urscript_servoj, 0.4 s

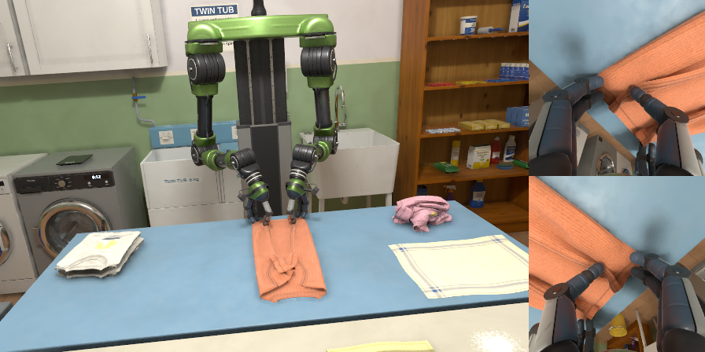R joints -29 -22 125 8 -63 168, 343 -60 874, 0 0 -100, -77 -64 0, 36, tips 0 -27 145, 12 26 147, -12 26 147. L joints -26 -23 126 9 -64 167, 342 79 874, -1 0 -100, 79 -61 0, 36, tips 0 27 146, 12 -26 146, -12 -26 147. Torso joints 677. Base. Camera 1620 -101 1458, -95 5 -31, 7 100 -6
servoj([-0.5070, -0.3827, 2.1777, 0.1337, -1.1054, 2.9353]) # right
rq_move(182) # right
set_thumb([0.000, -0.027, 0.145]) # right
set_index([0.012, 0.026, 0.147]) # right
set_middle([-0.012, 0.026, 0.147]) # right
servoj([-0.4464, -0.4075, 2.1970, 0.1492, -1.1110, 2.9163]) # left
rq_move(182) # left
set_thumb([0.000, 0.027, 0.146]) # left
set_index([0.012, -0.026, 0.146]) # left
set_middle([-0.012, -0.026, 0.147]) # left
set_torso([0.677])
set_base([0.000, 0.000, 0.0000])

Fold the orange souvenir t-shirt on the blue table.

servoj([-0.5066, -0.3835, 2.1607, 0.1351, -1.0884, 2.9323]) # right
rq_move(180) # right
set_index([0.012, 0.026, 0.146]) # right
servoj([-0.4456, -0.4077, 2.1867, 0.1507, -1.1009, 2.9136]) # left
rq_move(181) # left
set_index([0.012, -0.026, 0.147]) # left
set_base([0.000, 0.000, 0.0001])
